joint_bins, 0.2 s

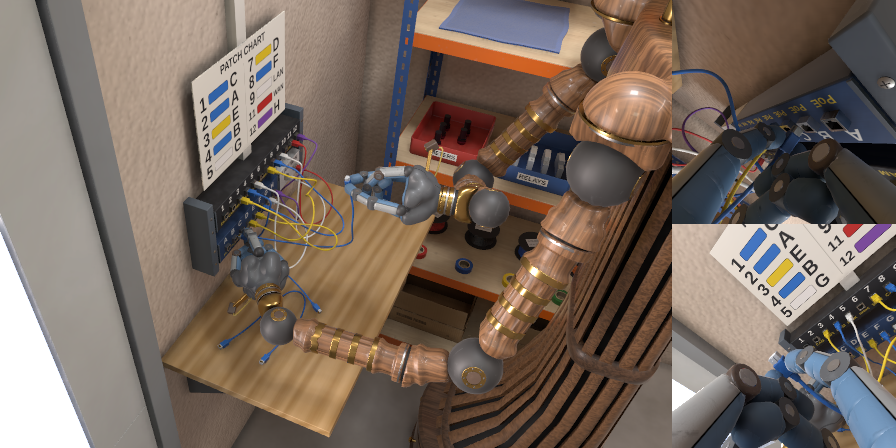R joints -8 31 -75 120 -57 -98 -123, 537 219 449, 100 8 -3, -3 0 -100, 0, tips 0 21 147, 14 1 181, 0 -24 104, -14 1 181. L joints 67 27 -68 80 -65 53 0, 790 234 213, 63 -78 1, 78 63 0, 0, tips 0 -21 146, 13 1 182, 0 25 104, -13 3 181. Torso joints 483. Base. Camera 266 1226 1254, 22 -72 -66, -94 -34 5

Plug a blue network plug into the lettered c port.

128 128 128 128 128 128 128 0 128 128 128 128 128 128 128 128 128 128 128 128 127 129 129 127 129 128 127 0 128 128 128 128 128 128 128 128 128 128 128 128 128 128 128 128
